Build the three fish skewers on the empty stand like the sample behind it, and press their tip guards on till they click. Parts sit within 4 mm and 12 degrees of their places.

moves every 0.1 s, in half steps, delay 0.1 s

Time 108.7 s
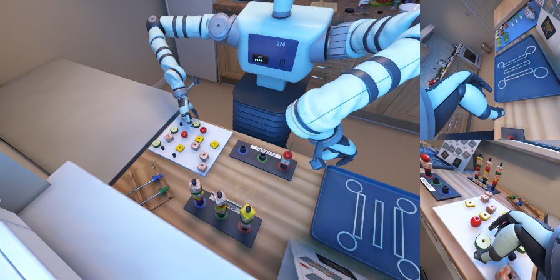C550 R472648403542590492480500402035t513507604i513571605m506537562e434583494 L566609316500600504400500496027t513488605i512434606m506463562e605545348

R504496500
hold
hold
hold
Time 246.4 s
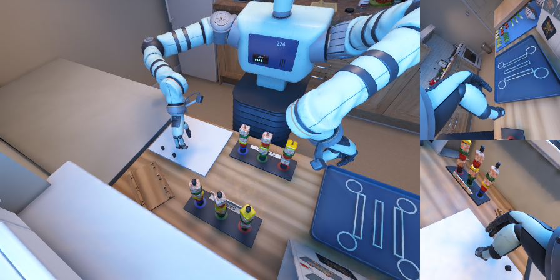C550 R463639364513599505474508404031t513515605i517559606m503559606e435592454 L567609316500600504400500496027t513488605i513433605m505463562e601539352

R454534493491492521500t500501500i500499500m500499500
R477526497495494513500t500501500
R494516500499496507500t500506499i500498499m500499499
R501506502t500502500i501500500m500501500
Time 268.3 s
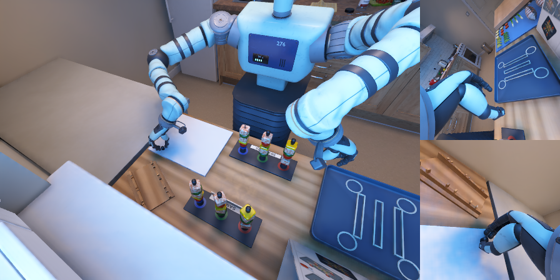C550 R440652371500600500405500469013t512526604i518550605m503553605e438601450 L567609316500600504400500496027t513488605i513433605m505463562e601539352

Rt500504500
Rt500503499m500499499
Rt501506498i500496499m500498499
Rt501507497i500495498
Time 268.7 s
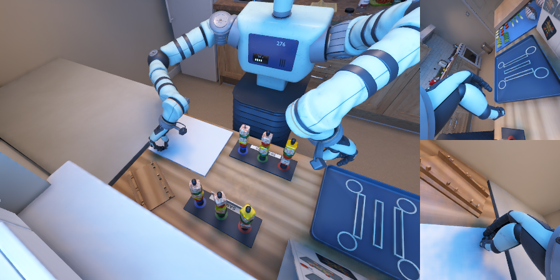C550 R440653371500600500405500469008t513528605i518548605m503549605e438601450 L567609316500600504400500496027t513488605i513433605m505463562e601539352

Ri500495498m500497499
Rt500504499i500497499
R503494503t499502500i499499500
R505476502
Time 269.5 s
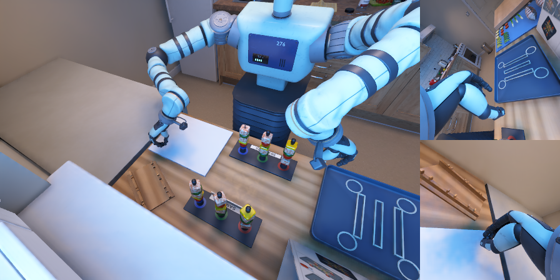C550 R443645371500600500405500467006t513530604i517547605m503549605e438597449 L567609316500600504400500496027t513488605i513433605m505463562e601539352

R593454493500480500500
R599454493500478500500t500505499i500497500m501497499
R599452493500478500500t500506498i500497499
R599452493501478497500i500496499m500496499
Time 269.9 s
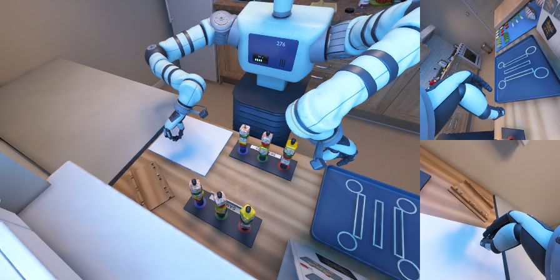C550 R461635370499600499411499454005t513530604i518547605m503549605e440593442 L567609316500600504400500496027t513488605i513433605m505463562e601539352

R599452493501478497500t500507498m500495498
R599452493500478500500
R599452493500478500500
R597454494502478499500e542468445
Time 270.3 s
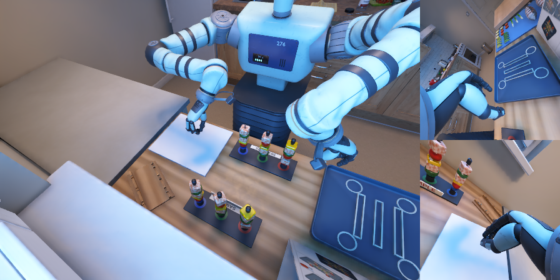C550 R483625368500600499420499440004t513530604i518546605m503549605e445584431 L567609316500600504400500496027t513488605i513433605m505463562e601539352

R598454496502478499500e545472448
R602460494499478498500e552472448
R602468494499478498500e553476451
R587482496500482500500e549492457
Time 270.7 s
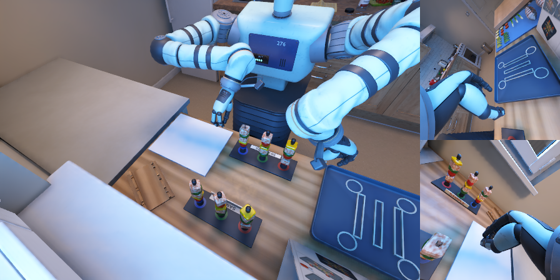C550 R505616366499600500432500427004t513530604i518545605m503549605e456576419 L567609316500600504400500496027t513488605i513433605m505463562e601539352

R568492497500486500500
R543498499499490498500
R522498501499494498500
R508498503
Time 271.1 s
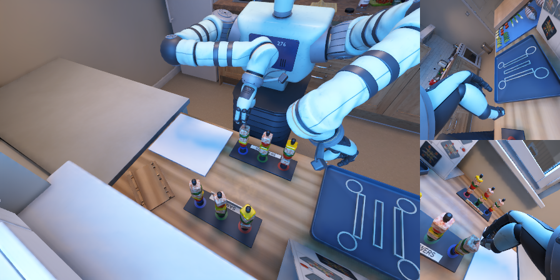C550 R521614365499600500441500420004t513530604i518545605m503549605e466574412 L567609316500600504400500496027t513488605i513433605m505463562e601539352

R501498502
hold
hold
hold
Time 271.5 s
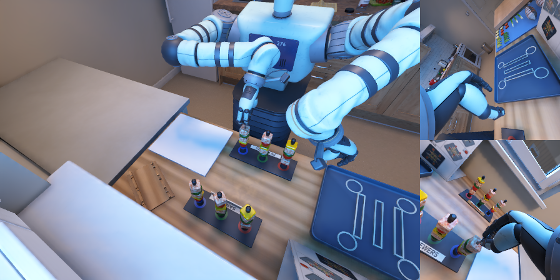C550 R522615365500600500441500419004t513530604i518545605m503549605e466574412 L567609316500600504400500496027t513488605i513433605m505463562e601539352

hold
R500498504
R498498505
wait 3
R502504504498500501500
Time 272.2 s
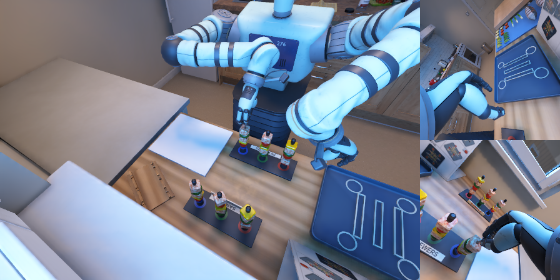C550 R521615365500600500441500419004t513530604i518545605m503549605e466574412 L567609316500600504400500496027t513488605i513433605m505463562e601539352

R503510503495500504500
R503512503t499506498
R502510504
R500508504
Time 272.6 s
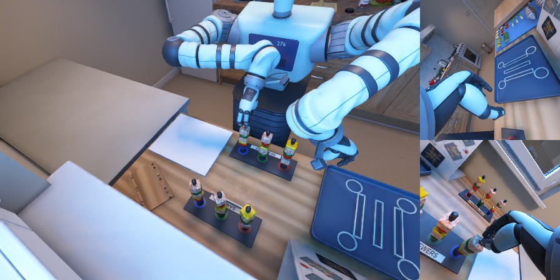C550 R522617365498600498441497419004t513530604i518545605m503549605e467575411 L567609316500600504400500496027t513488605i513433605m505463562e601539352

R499504503
R499502503
hold
hold
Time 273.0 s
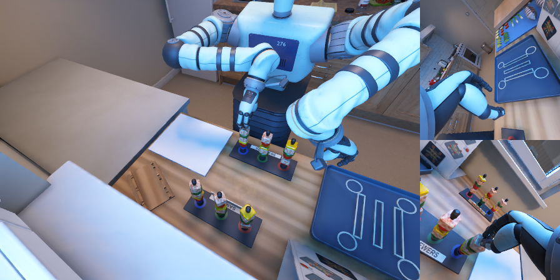C550 R522619365498600498441497419004t513530604i518545605m503549605e467576411 L567609316500600504400500496027t513488605i513433605m505463562e601539352

hold
Rt500503499i500499499m500498499
Rt500501500i500499500m500499500
Rt500499500i500501500m500501500
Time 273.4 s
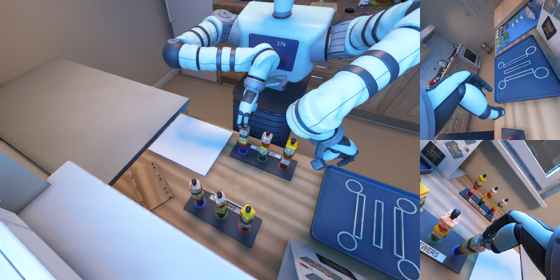C550 R522619365498600498441497419005t513530604i518545605m503549605e467576411 L567609316500600504400500496027t513488605i513433605m505463562e601539352

Rt500498500i500502500m500502500
Rt500498500i500503500m500503500
Rt500497500i500503500m500503500
Rt500493500i500509500m500507500
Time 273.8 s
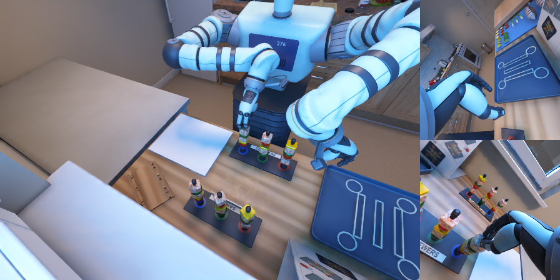C550 R522619365498600498441497419009t512528604i518547605m503551606e466576411 L567609316500600504400500496027t513488605i513433605m505463562e601539352

Rt500494500i500509500
hold
hold
R502490504496498502500
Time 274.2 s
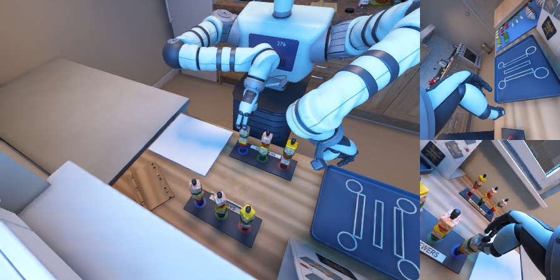C550 R522619365498600498441497419023t512522604i518556605m503557606e466576411 L567609316500600504400500496027t513488605i513433605m505463562e601539352

R500478504491492504500
R499472507482486510500e490510507
R499478509469476515500
R499484509462470518500
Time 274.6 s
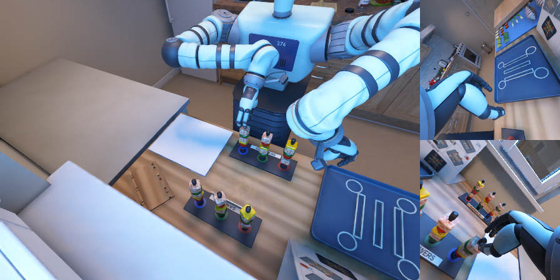C550 R522615365493599487448486416024t512521604i518557605m503558606e464578413 L567609316500600504400500496027t513488605i513433605m505463562e601539352

R499486509460470519500
R499488509464474517500
R499492509471480514500
R501494508480486509500
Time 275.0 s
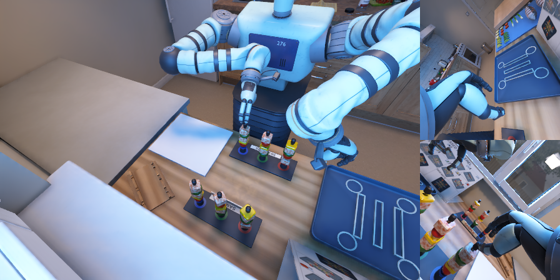C550 R521612366487590458471456415024t512521604i518557605m503558606e460586416 L567609316500600504400500496027t513488605i513433605m505463562e601539352

R500496506489490505500
R500498504494496502500
hold
hold
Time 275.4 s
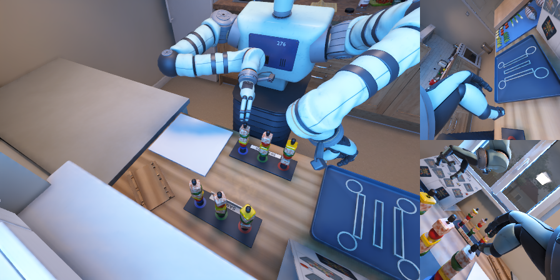C550 R521612366486586450477448417024t512521604i518557605m503558606e458588417 L567609316500600504400500496027t513488605i513433605m505463562e601539352

Ri500501501
Rt513504500i500510501m500504501
Rt534521494i502532497m500521503
Rt542537481i503551485m500548497
Rt529549467i503547478m500557485
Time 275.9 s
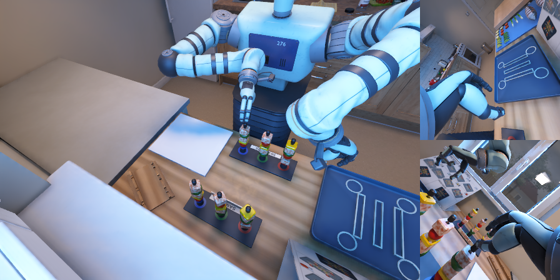C550 R521612366486586450477449417031t537531603i519579605m503572609e458588417 L567609316500600504400500496027t513488605i513433605m505463562e601539352

Rt499550463i502530480m501545479
Rt492532474m501521486
Rt493514488i501506494m500509492
Rt494505497m500505495
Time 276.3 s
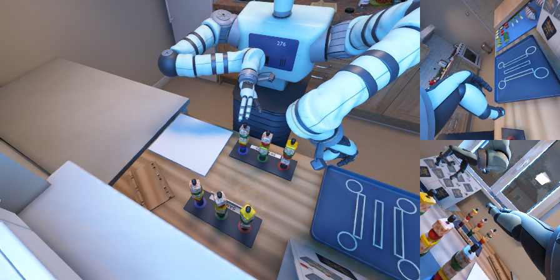C550 R521612366486586450477449417025t551584564i522619583m504624590e458588417 L567609316500600504400500496027t513488605i513433605m505463562e601539352

R501500502m500504496
R501518502
R501540502
R501556502
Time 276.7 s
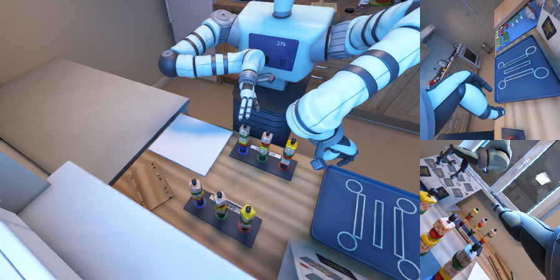C550 R521614366486586450477448417025t547587563i522621581m504629586e458589417 L567609316500600504400500496027t513488605i513433605m505463562e601539352

R501560502
R499558503e499526507
R499552503
R501536502
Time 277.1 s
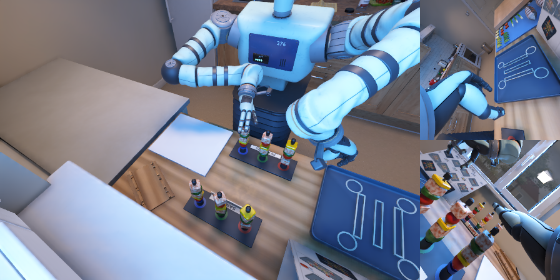C550 R521627366486586450477448417025t547587563i522621581m504629586e459597419 L567609316500600504400500496027t513488605i513433605m505463562e601539352

R501522502
R501512502
R501510502
R499510503
